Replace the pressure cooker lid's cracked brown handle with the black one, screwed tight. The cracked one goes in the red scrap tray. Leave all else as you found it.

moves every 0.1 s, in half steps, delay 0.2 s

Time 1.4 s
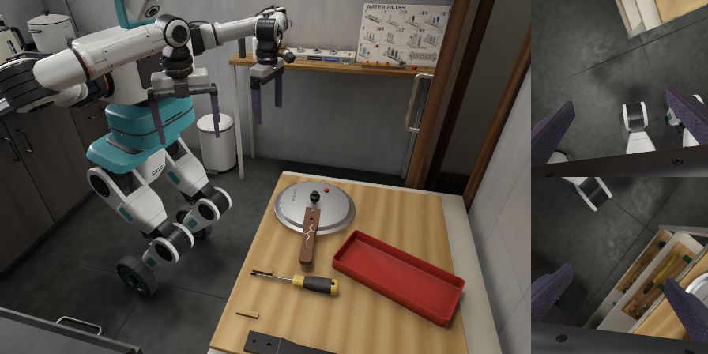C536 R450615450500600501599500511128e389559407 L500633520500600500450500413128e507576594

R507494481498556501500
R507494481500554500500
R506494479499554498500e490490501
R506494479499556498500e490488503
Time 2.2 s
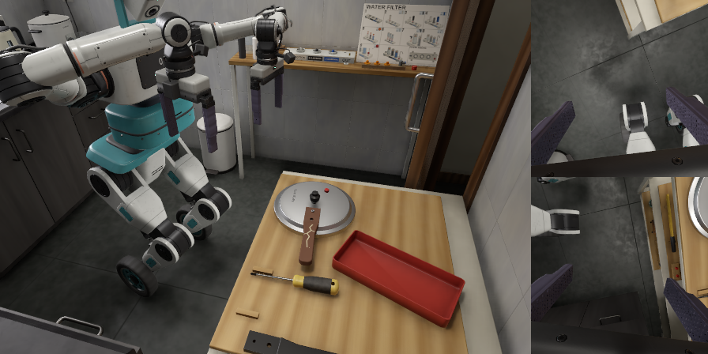C536 R453612441500600500574500433128e387556407 L500633520500600500450500413128e507576594

R506494479500556500500
R509494481498554501500
R507494481498554501500
R506494479500556500500e495488506
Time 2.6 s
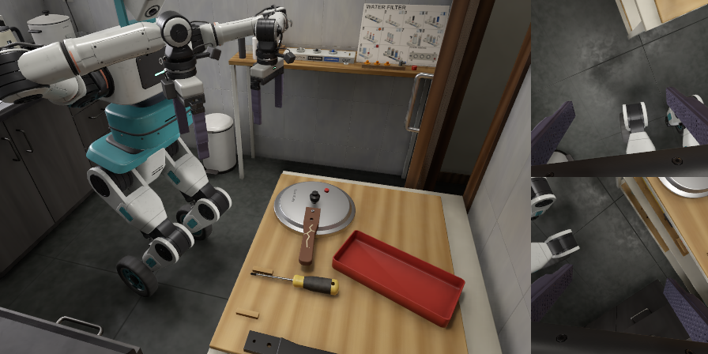C536 R455611437500600500540500408128e386555408 L500633520500600500450500413128e507576594

R506492479500556500500
R509492481499554498500
R507494481500552500500
R506496484500544500500
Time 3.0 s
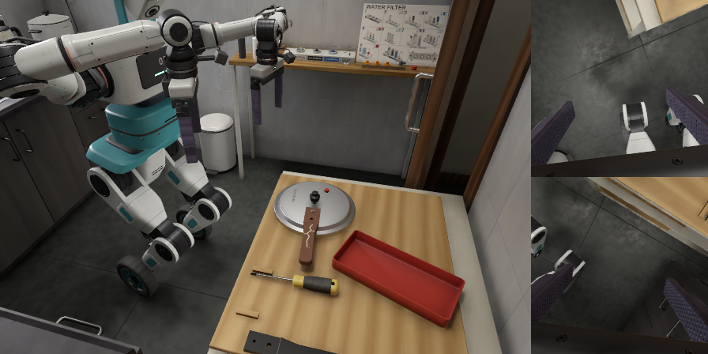C536 R456609433500600500499500400128e386553409 L500633520500600500450500413128e507576594

R505498490498530501500
R503498495498516501500
hold
R499500498
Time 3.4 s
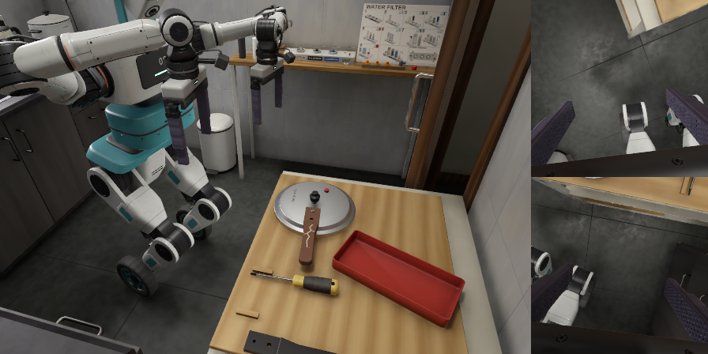C536 R457609430500600500475500403128e386552409 L500633520500600500450500413128e507576594

hold
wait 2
L502500493498502499500
L506500484493504498500
L509500474491506497500
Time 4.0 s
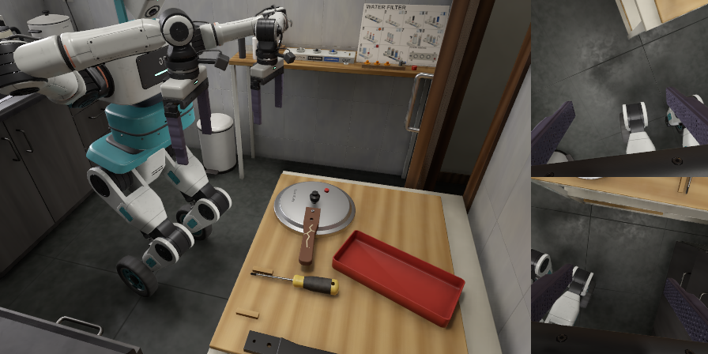C536 R457609430500600500475500403128e386552409 L500633520500600500450500414128e507576594

L515500466486508494500e499498498
L520498454481510491500e499498498
L523494445478512490500e500498500
L527492436475516487500e500496500
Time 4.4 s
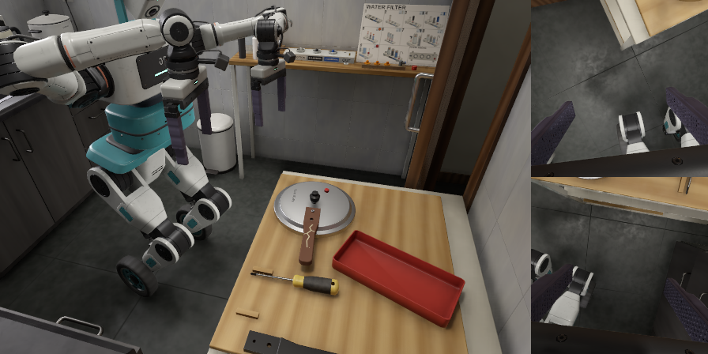C536 R457609430500600500475500403128e386552409 L503633512504599489444493417128e507576594

L531486428470518484500e499498498
L532478419467522481500
L534470412466526477500e501500496
L535460408462528472500e499496498
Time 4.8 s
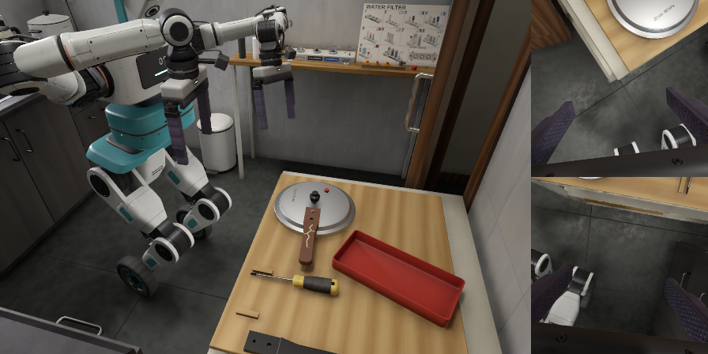C536 R457609430500600500475500403128e386552409 L509630496512594467432484428128e508576593

L535448406461532468500e499496498
L530438405459534462500e499498498
L524426405458536456500e500500500
L514414408458540452500e501502496
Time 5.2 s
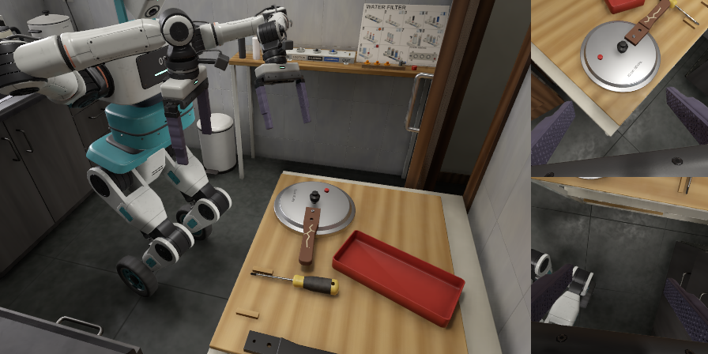C536 R457609430500600500475500403128e386552409 L517619476522576439414486451128e508575592

L508402414459542446500e501500496
L497390421458546435500e500500500
L486378431457548425500e499498498
L471370444458546415500
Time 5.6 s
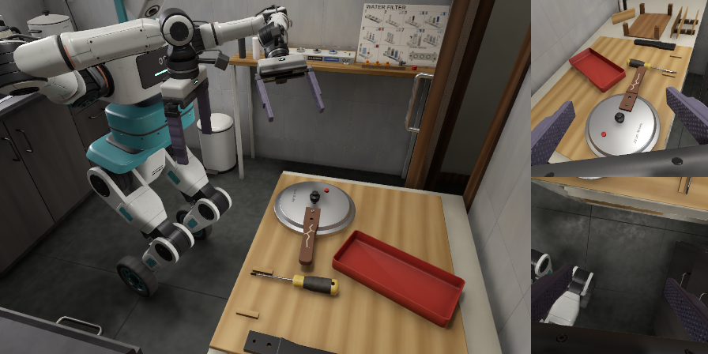C536 R457609430500600500475500403128e386552409 L518598457522544413403514482128e508575591

L454364459458546402500
L439366477457544390500
L427376495456540380500
L422398511458534375500
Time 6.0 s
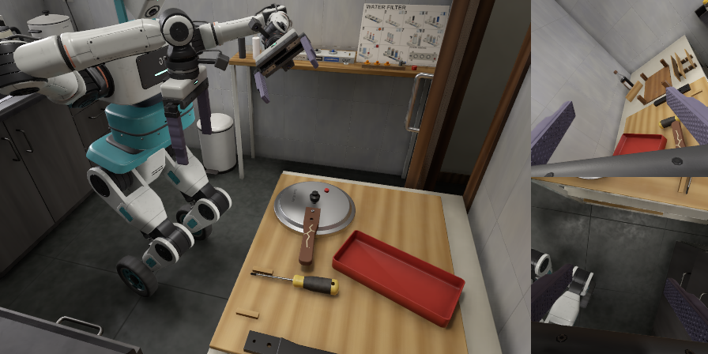C536 R457609430500600500475500403128e386552409 L509570448505503400434575499128e508574590

L420420524458528373500e501506502
L420442532458524375500
L421464536457520377500
L428488538458518379500
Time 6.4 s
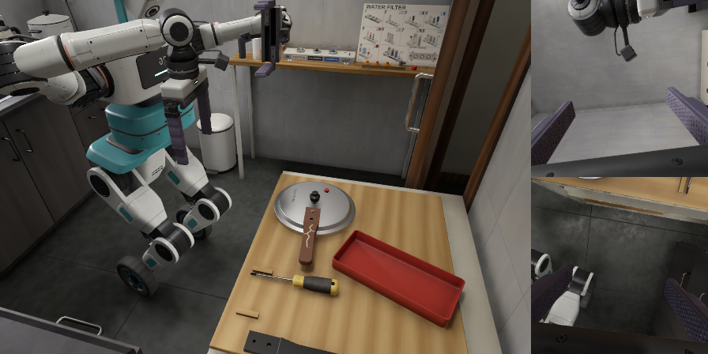C536 R457609430500600500475500403128e386552409 L492552452474482405521595477128e508574591

L437508540459518383500e501502502
L447526541460518387500e499498504
L458540540461520391500e500500500
L472554538464520394500
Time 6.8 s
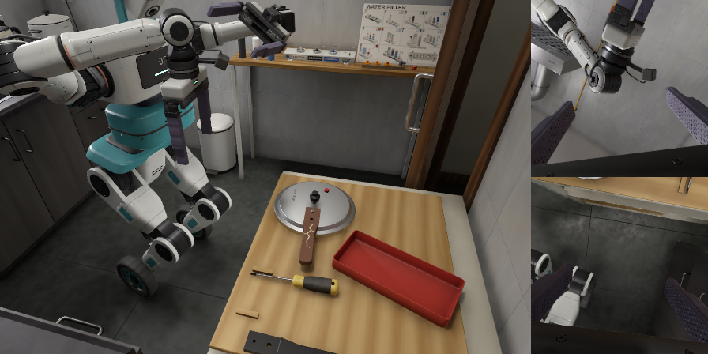C536 R457609430500600500475500403128e386552409 L478552461448490415578534448128e508575591

L484562536468522399500
L494568537472524406500
L506570536476524411500
L517570535479526416500
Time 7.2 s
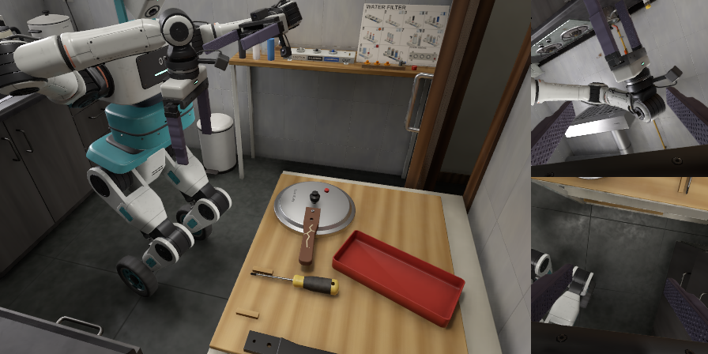C536 R457609430500600500475500403128e386552409 L474564468437512424570467437128e508576592

L525568534483526424500
L533564532486526431500
L536558531489524436500
L538552530494524443500
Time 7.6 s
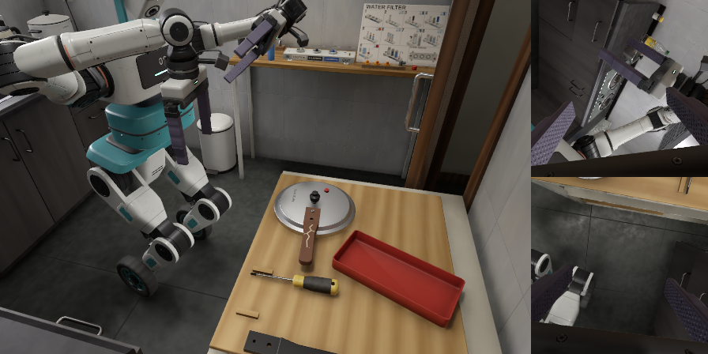C536 R457609430500600500475500403128e386552409 L478579476439540432524427436128e508576592

L538544530496522451500
L537540526498520457500e500502500
L535532525499516463500e501504498
L529526521502514470500
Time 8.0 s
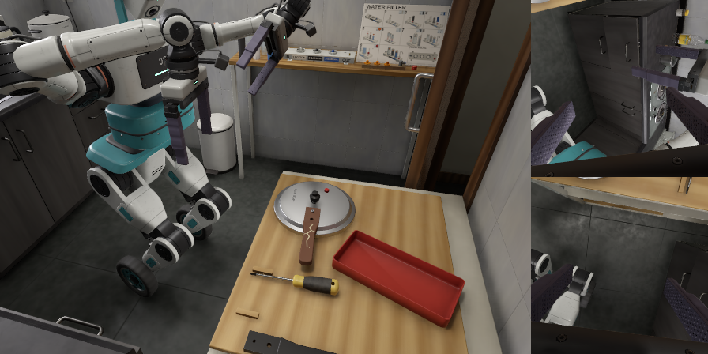C536 R457609430500600500475500403128e386552409 L487591483449562440478423440128e508576593

L526522517501512477500
L520516513501510483500
L514510511501506489500
L506504505500502494500
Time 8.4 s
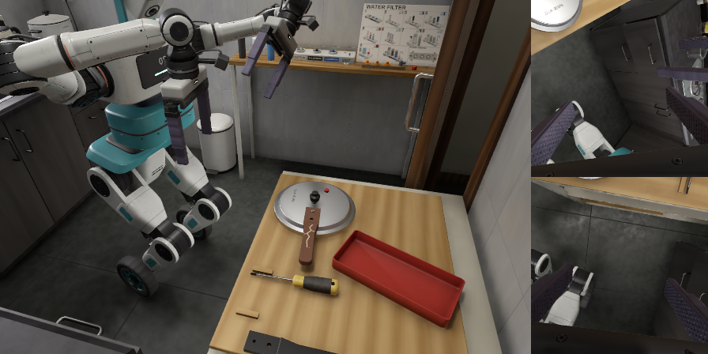C536 R457609430500600500475500403128e386552409 L493595487456571445458429443128e508576592

hold
L500500500
hold
hold
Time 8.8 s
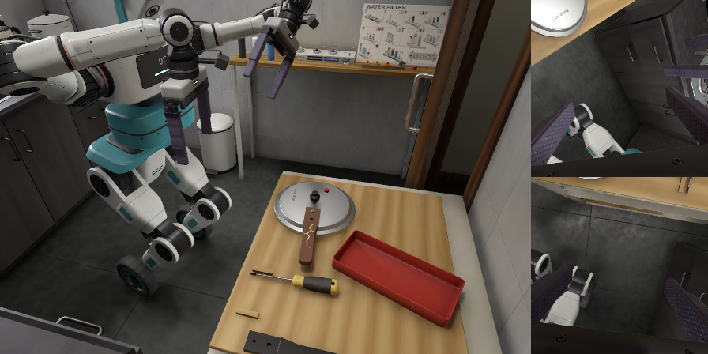C536 R457609430500600500475500403128e386552409 L494596488457572445456431443128e508576593

B500500498
B500500489
B500500473
R498500499 B500500457
L499500496500502500500 B500500444
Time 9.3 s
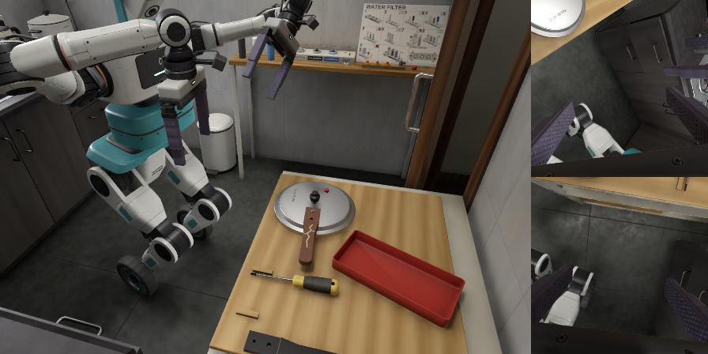C536 R453609428500600500471500404128e381552409 L492596484455572447454430445128e510576589

B500500436
L498500499 B500500432
B500500433
B500500439
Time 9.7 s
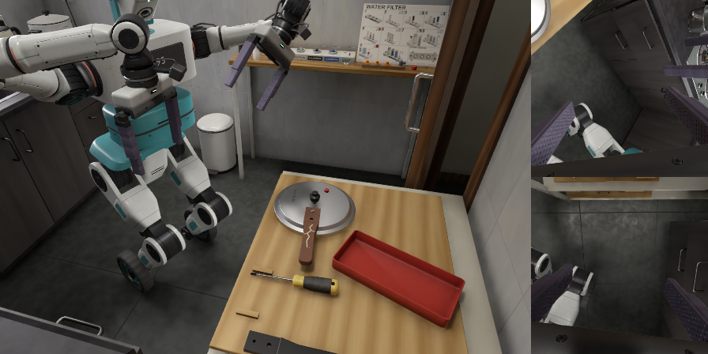C536 R432609418500600500454500411128e358552413 L481596466446572456444430455128e518576565

R500500500 B500500450
B500500464
L502500501 B500500481
R502500501 B503500495
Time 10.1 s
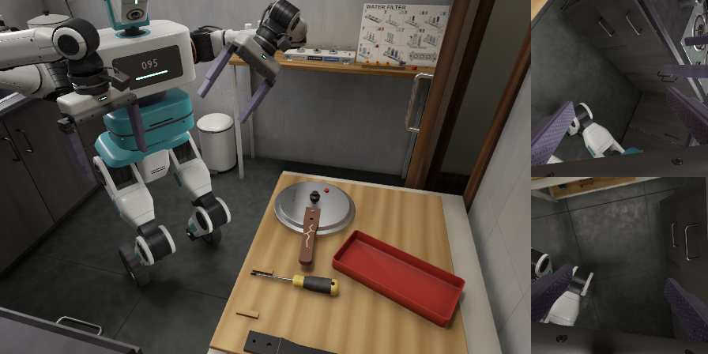C536 R413609413500600500441500419128e339552420 L469596452440572465438430464128e521576545

L503500503500498500500 B512500501
R504500499500500500500 B525500501
B537500500
R501502498 B548500500
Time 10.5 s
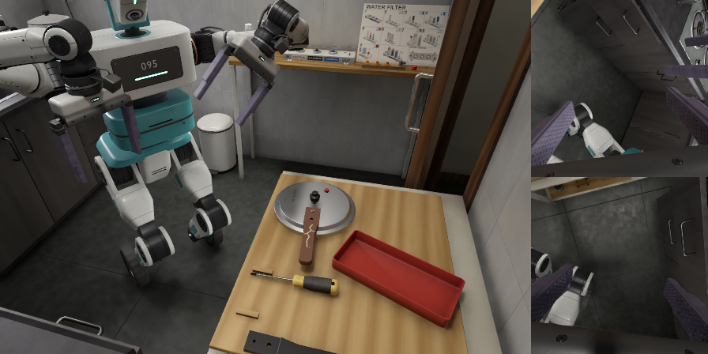C536 R415608409500600500440500420128e341552416 L471596449440572465437431464128e524576540

B556500500
B560500500
B562500500
B562500500
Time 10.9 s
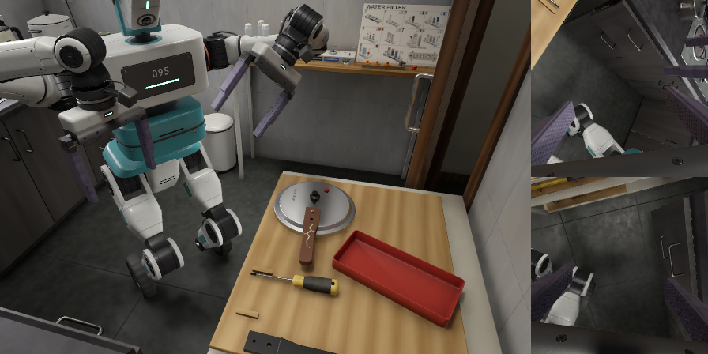C536 R430609390500600500440500420128e356552398 L486596430440572465438431464128e538576522

B558500500
B551500500
B542500500
B532500500
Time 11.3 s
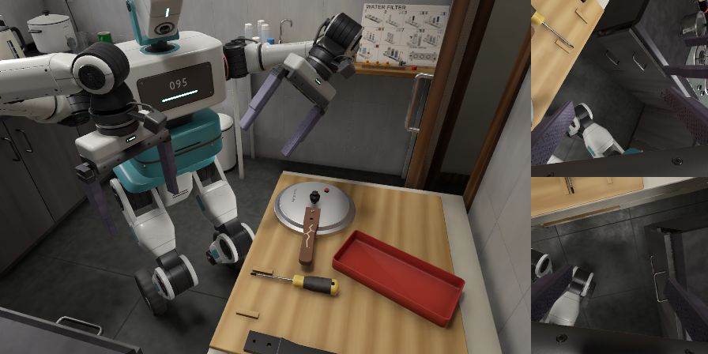C536 R445609370500600500440500420128e371552378 L501596409440572466438431464128e554576502

B520500500
B507500501
B500500508
B499500521
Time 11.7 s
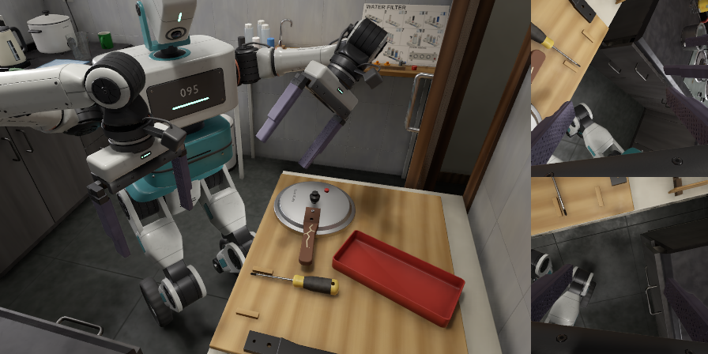C536 R451609362500600500440500420128e377552370 L507596402440572466438431464128e560576494

R502500499 B500500536
B500500549
R502500501 L502500501 B500500559
B501500567
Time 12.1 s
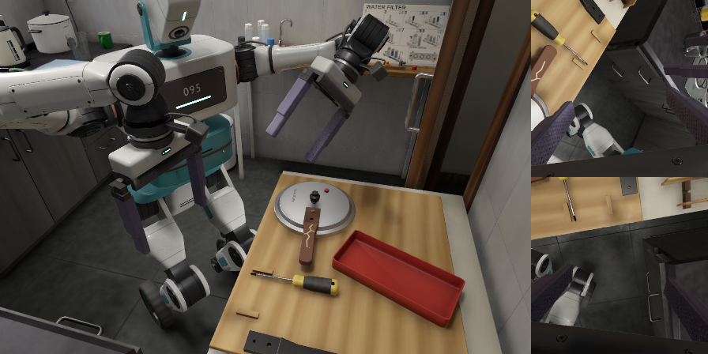C536 R463609365500600500448500414128e389552366 L515596410444572460441431458128e558576507

L502500501 B501500571
B500500573
B500500571
B500500566
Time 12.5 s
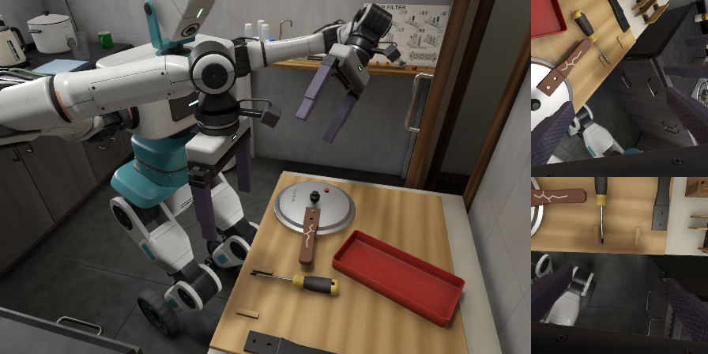C536 R488609375500600500468500405128e415552360 L529596430453572449452431447128e550576534

B500500558
B500500549
B500500536
L499500498 B500500522
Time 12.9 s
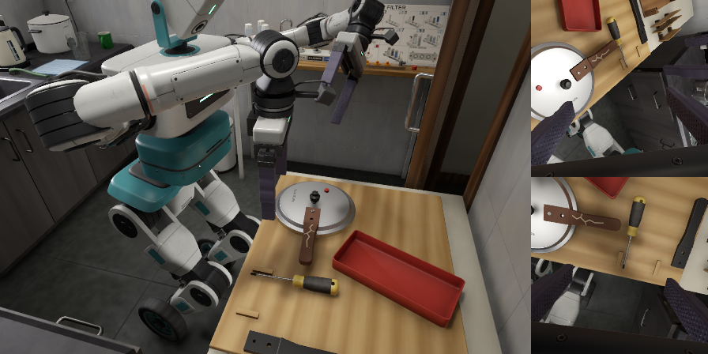C536 R507609388500600500485500401128e438552359 L537596449463572441462430439128e539576555

R499500498 L499500496
R497500497 L499500496
hold
R500500500
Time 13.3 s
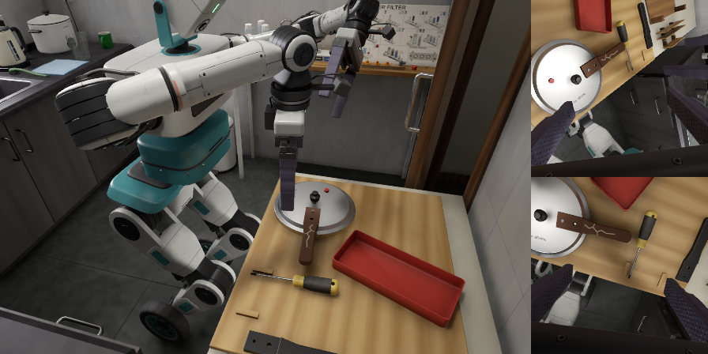C536 R510609390500600500489500401128e443552359 L538596453466572440464430438128e537576559

hold
hold
hold
R499512496500500500490 L500500500500500500490
R500528492500502500464 L500500500500500500464
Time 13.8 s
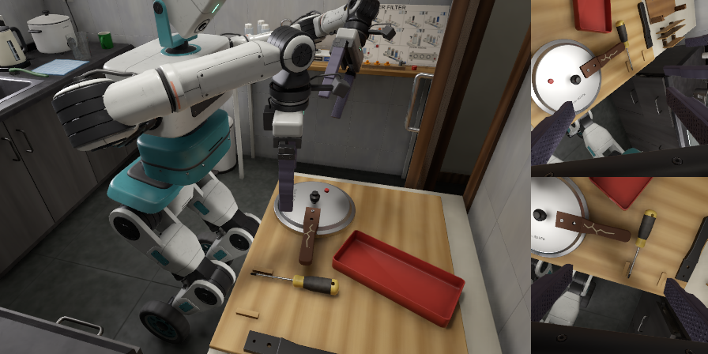C536 R510609390500600500489500401128e442552359 L538596453466572440464431438128e537576559

R497548484500504500500
R496566478500506500460 L500500500500500500460
R496574474500506500462 L500500500500500500460
R496578474500506500460 L500500500500500500468
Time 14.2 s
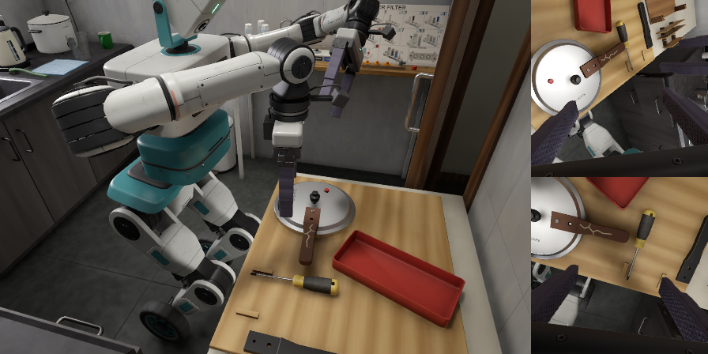C536 R510614389500600500488500401103e442555358 L538596453466572440464431438107e537576559

R496578474500506500472
R495578476500508500481e490524488
R496574480499508498500
R497572484499506498500
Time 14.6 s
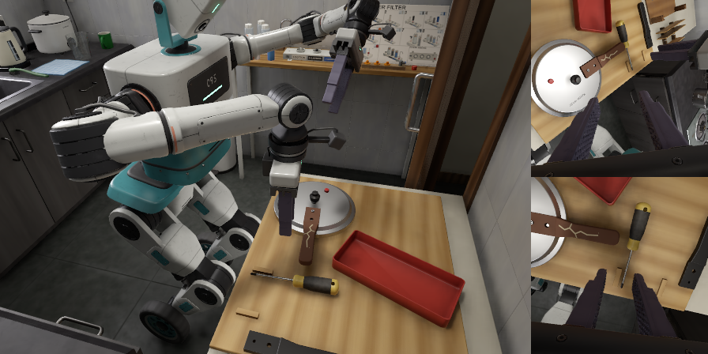C536 R509633382499600500482500402027e440563353 L538596453466572440464431438056e537576559

R498568488500506500500
R500562492500506500500
R500546494500506500500
R499530498
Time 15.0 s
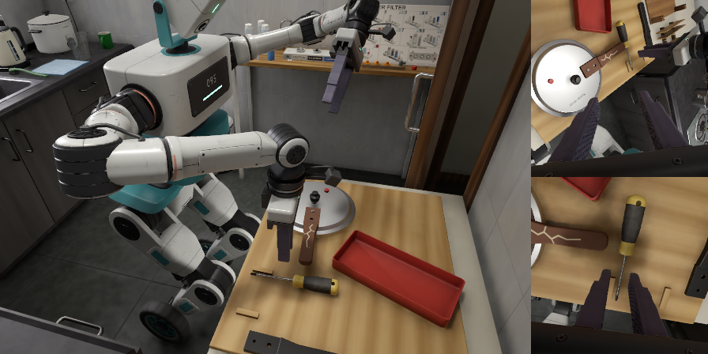C536 R508649379500600500477500403025e440569352 L538596453466572440464431438056e537576559

R499514498
R500504500
R500500500
hold
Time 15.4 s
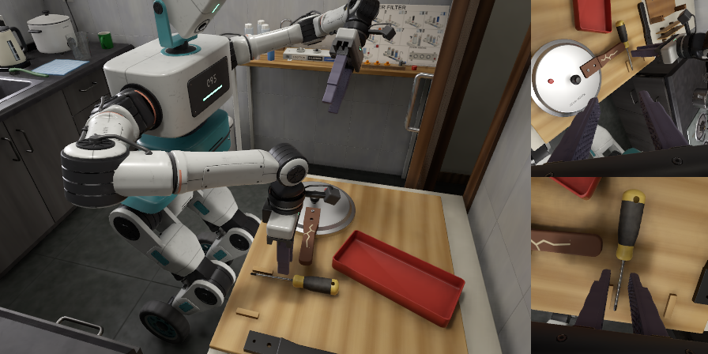C536 R508655378500600500475500403025e440571352 L538596453466572440464431438056e537576559

hold
R499506498500500500497
R499516498
R499528496
R497536497499500498494
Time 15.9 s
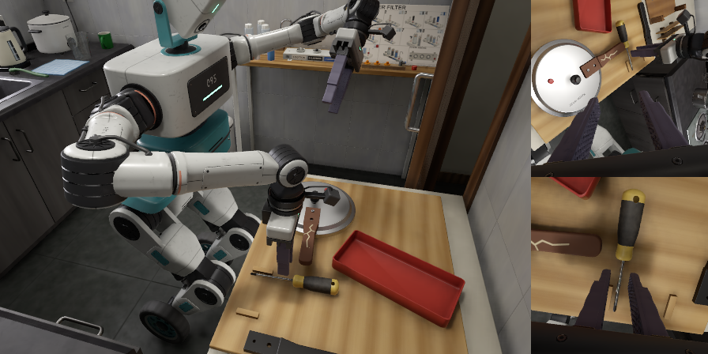C536 R508656378500600500475500403022e440571351 L538596453466572440464431438056e537576559

R497538497
R499536498
R502528499
R500518500
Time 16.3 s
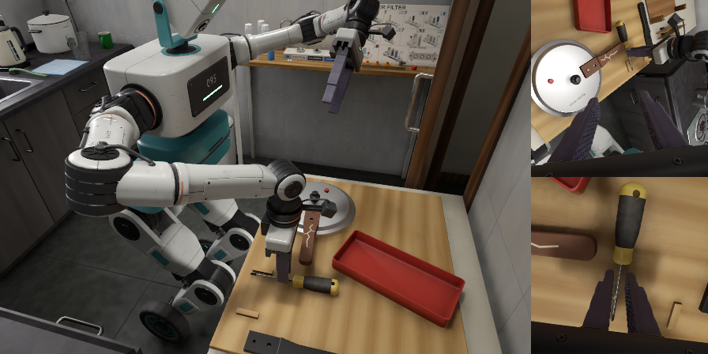C536 R508664378500600500475500403016e441574351 L538596453466572440464431438056e537576559

R500508500
Re502496501
hold
R500500500500500500484
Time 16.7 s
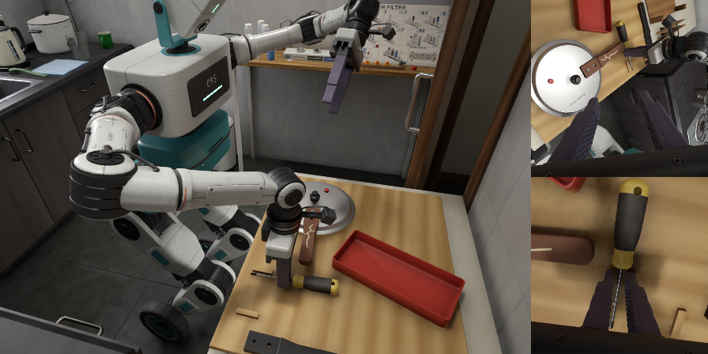C536 R508667378500600500475500403016e442575351 L538596453466572440464431438056e537576559

hold
hold
hold
hold
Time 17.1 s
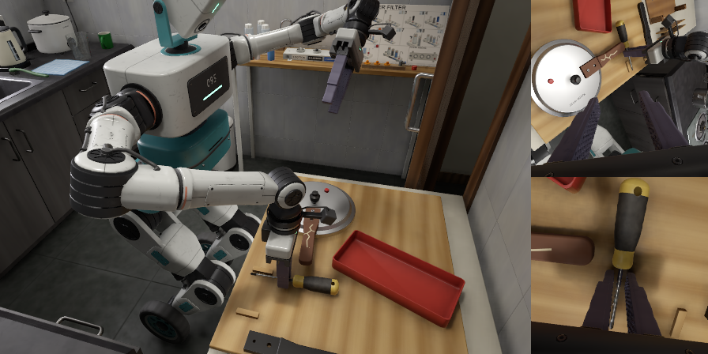C536 R508667378500600500475500403005e442575351 L538596453466572440464431438056e537576559

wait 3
R500488500
R500474500
R501454504502498499500
R503440510504492499500
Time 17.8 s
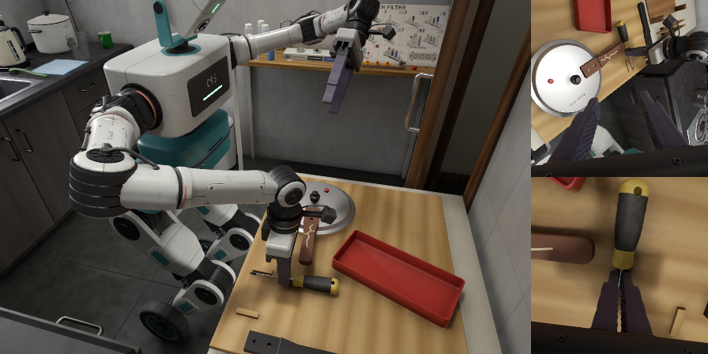C536 R508664378500600500475500403005e441574351 L538596453466572440464431438056e537576559

R509434524508480493500
R514436540514470490500
R517440551519460486500e487488500
R522440558520456482500
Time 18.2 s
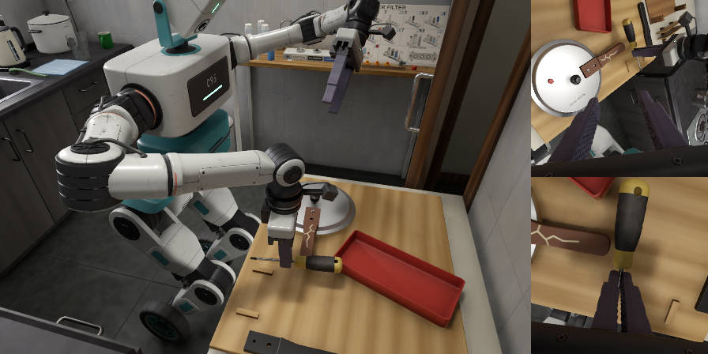C536 R509653381503600505486505401005e439571351 L538596453466572440464431438056e537576559

R522440560519454480500
R520442561518454478500
R523444562517454474500
R524448566517456472500
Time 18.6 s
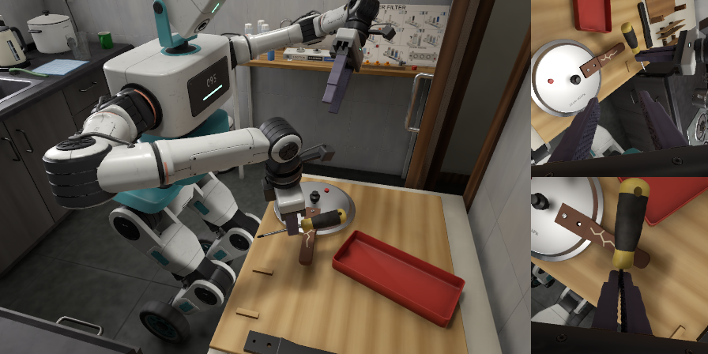C536 R513639394512597521520518404005e436570351 L538596453466572440464431438056e537576559

R523458570516456470500
R525470576514456469500e506506500
R528476579513458467500
R528478579513460467500
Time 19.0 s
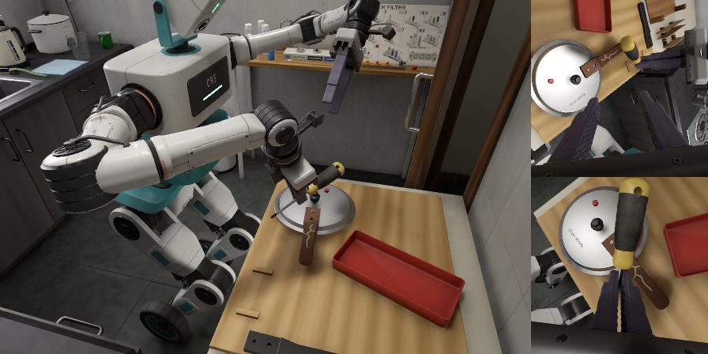C536 R519629411524589540559520422005e436571350 L538596453466572440464431438056e537576559

R527478577511462466500 L500500500
R524480574509466466500
R519484557508474471500
R513490536505484482500
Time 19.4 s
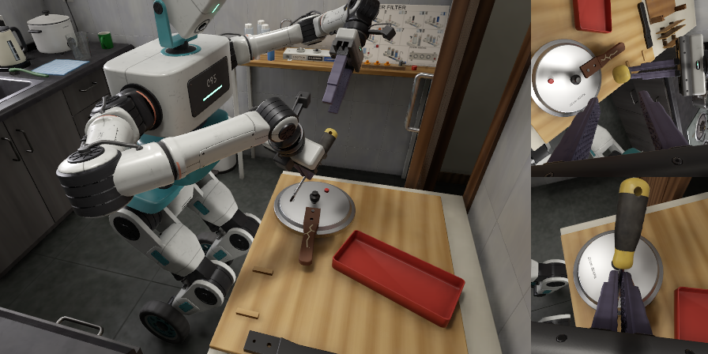C536 R525624428531578554582507444005e441574351 L538596453466572440464431438056e537576559

R507494515503492491500
R501498504
hold
hold
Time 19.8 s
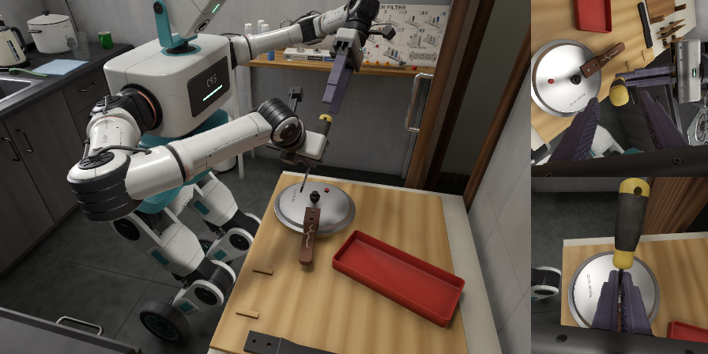C536 R527623433533574559587500451005e442576351 L538596453466572440464431438056e537576559

hold
L496508493
L492518486
L484532475
L480540466500500500497
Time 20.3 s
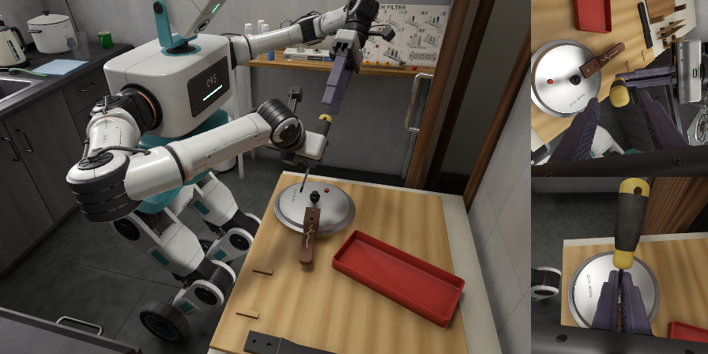C536 R527623433533574559587500450005e442576351 L537598451466572440464431437056e537576558

L478546461
L478546463
L483534472
L489522483
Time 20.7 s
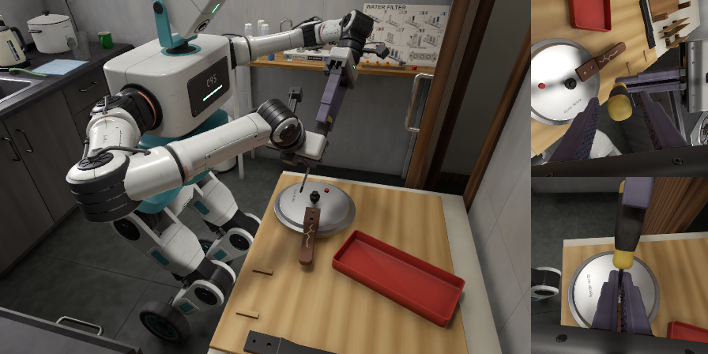C536 R527623433533574559587500450005e442576351 L533607444466572440464431437053e539580554

hold
L498504499
L500500500
L500500500500500500460
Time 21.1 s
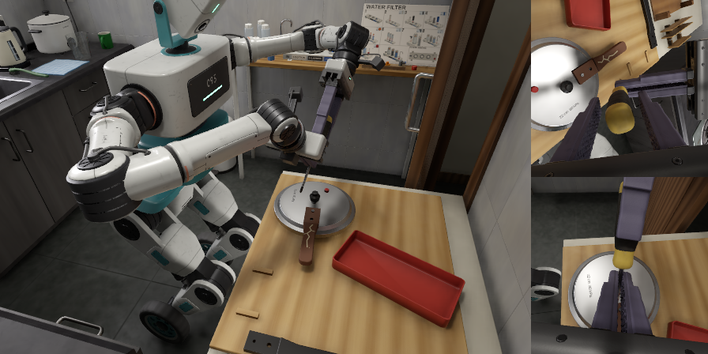C536 R527623433533574559587500450005e442576351 L531610441466572440464431437053e539581553

L500498500500500500460
L500498500500500500460
hold
L500500500500500500464
hold
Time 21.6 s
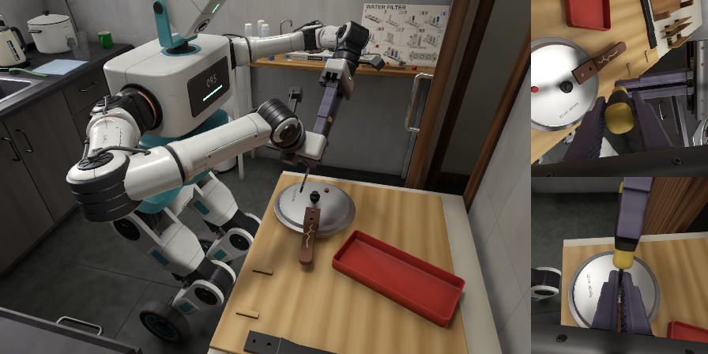C536 R527623433533574559587500450005e442576351 L531610441466572440464431437029e539581553

hold
hold
R500500500500500500521
hold
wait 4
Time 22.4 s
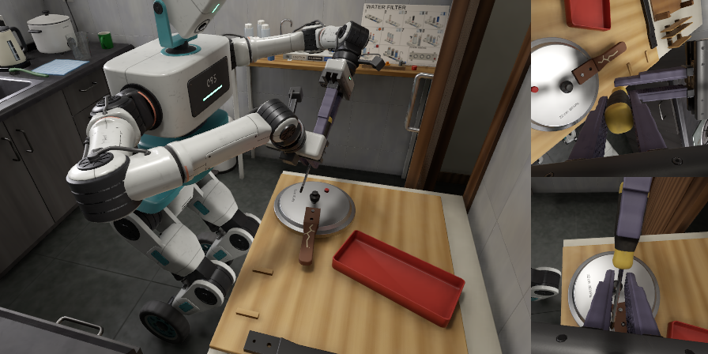C536 R527623433533574559587500450026e442576351 L531610441466572440464431437029e539581553

R496494495500500500505
R492482488
R484476474500502500512e471488494 L498500494503500497500
R475478457500504500500 L497502484510502491500
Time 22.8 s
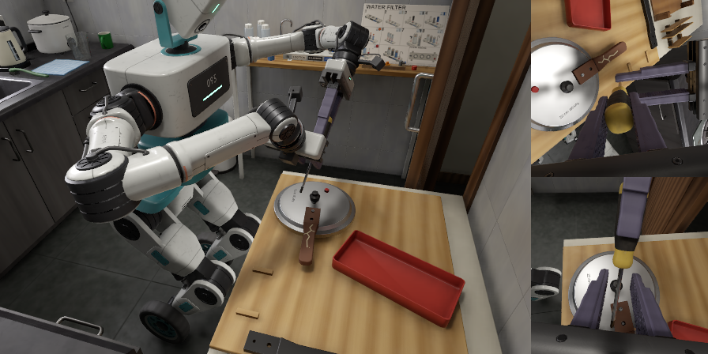C536 R526621432533574559587500450031e441576351 L531610441466572440464431437029e539581553

R467500447502506499511 L493502471520506484500
R466534443502510499500 L488504453532510474500e499432398
R466560443502514499511 L486508448541512469500
R465572446501516498500 L488510452544512466500
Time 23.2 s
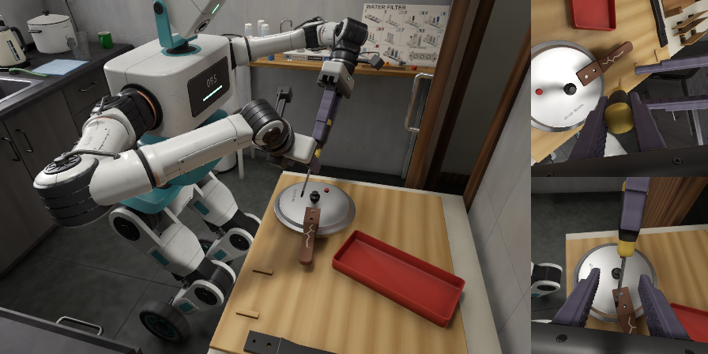C536 R520622421537573558584500446054e428578348 L530611435473584453454446430029e540572539

R469576453501516498505 L494518464543514468500
R476578461502514499500 L498526480543514468500
R486568475502512499500 L502528491536512475500
R495552489502508499500 L501520498526510482500
